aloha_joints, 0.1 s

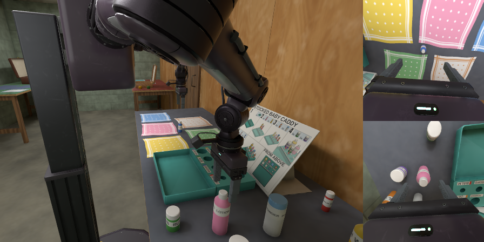R joints -17 84 -10 121 -69 -19 127, 301 -369 157, 0 0 -100, 18 98 0, 80. L joints 95 53 -118 74 -67 9 102, 532 399 202, 0 0 -100, 19 98 0, 110. Torso joints 862. Base. Camera 2 -699 493, 42 85 -32, 90 -44 1
[1.659, 0.924, -2.060, 1.293, -1.176, 0.165, 1.773, 1.00, -0.304, 1.463, -0.179, 2.108, -1.197, -0.333, 2.215, 0.73, 0.862, 0.000, 0.000, 0.000]

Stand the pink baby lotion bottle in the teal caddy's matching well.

[1.659, 0.925, -2.060, 1.294, -1.176, 0.164, 1.773, 1.00, -0.305, 1.464, -0.180, 2.108, -1.193, -0.334, 2.215, 0.73, 0.862, 0.000, 0.000, 0.000]
